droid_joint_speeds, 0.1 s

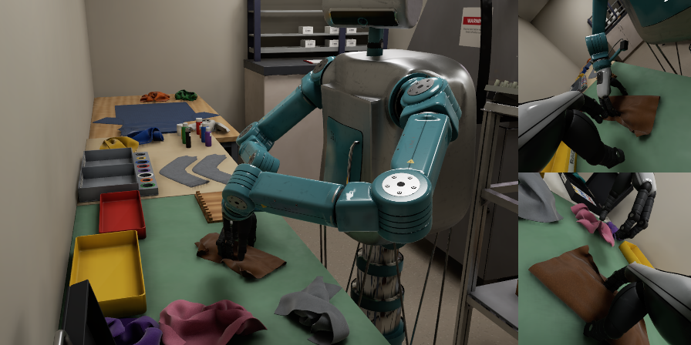R joints 49 27 -80 115 18 -70 52, 393 -5 15, 2 1 -100, 83 56 2, 67, tips 15 7 124, 21 88 125, 4 89 125. L joints 62 50 -67 101 104 -58 -54, 435 135 102, 1 -16 -99, 1 99 -16, 61, tips 15 -9 124, 22 -85 126, 4 -85 126. Torso joints 343. Base. Camera 670 1115 589, -27 -91 -31, -96 28 0

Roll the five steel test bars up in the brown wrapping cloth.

[0.07, 0.25, -0.09, 0.14, 0.26, 0.34, -0.42, 0.46, 0.000, 0.000, 0.000, 0.000, 0.000, 0.000, 0.000, 0.000, 0.000, -0.03, 0.12, -0.07, 0.40, -0.26, 0.10, 0.35, 0.29, 0.000, 0.011, 0.000, 0.000, -0.013, 0.000, 0.000, -0.012, 0.000, 0.000, 0.000, 0.000, 0.00]
